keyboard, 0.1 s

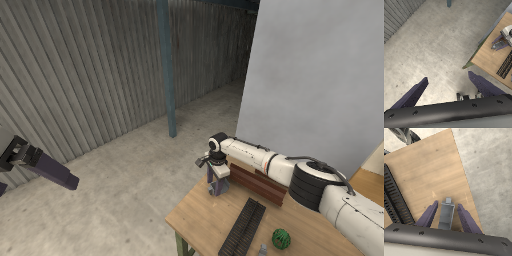R 99 612 451, 0 100 0, -38 0 92, 61. L -313 265 197, -4 94 34, 99 0 11, 128. Base. Camera 657, 0 54 84, 100 0 0

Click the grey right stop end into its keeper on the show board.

R> f8 s1
